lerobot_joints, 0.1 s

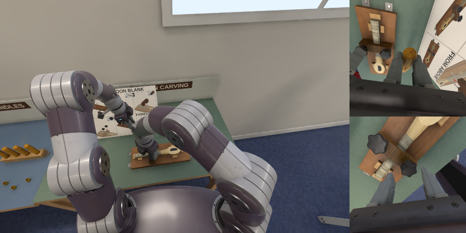R joints -50 22 34 85 0 39 -100, 322 126 120, 0 0 -100, -50 -87 0, 54. L joints 13 25 10 102 18 45 -107, 457 229 187, 4 -21 -98, 99 14 1, 23. Torso joints 721. Base. Head 0 50. Camera 19 2 773, 64 0 -77, 0 -100 0
{"right_j1.pos": -50.4, "right_j2.pos": 21.8, "right_j3.pos": 34.3, "right_j4.pos": 84.9, "right_j5.pos": -0.2, "right_j6.pos": 38.9, "right_j7.pos": -99.7, "right_grip.pos": 57, "left_j1.pos": 12.6, "left_j2.pos": 24.8, "left_j3.pos": 10.2, "left_j4.pos": 101.6, "left_j5.pos": 17.8, "left_j6.pos": 45.3, "left_j7.pos": -107.4, "left_grip.pos": 25, "t1.pos": 721.5, "forward.pos": 0.0, "left.pos": 0.0, "turn_left.pos": 0.0, "pan.pos": 0.0, "tilt.pos": 50.0}

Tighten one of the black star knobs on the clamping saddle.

{"right_j1.pos": -50.1, "right_j2.pos": 23.4, "right_j3.pos": 35.6, "right_j4.pos": 84.7, "right_j5.pos": -0.2, "right_j6.pos": 36.1, "right_j7.pos": -100.0, "right_grip.pos": 57, "left_j1.pos": 12.6, "left_j2.pos": 24.8, "left_j3.pos": 10.2, "left_j4.pos": 101.6, "left_j5.pos": 17.8, "left_j6.pos": 45.3, "left_j7.pos": -107.4, "left_grip.pos": 0, "t1.pos": 721.4, "forward.pos": -0.1, "left.pos": 0.2, "turn_left.pos": 0.0, "pan.pos": -0.2, "tilt.pos": 49.9}
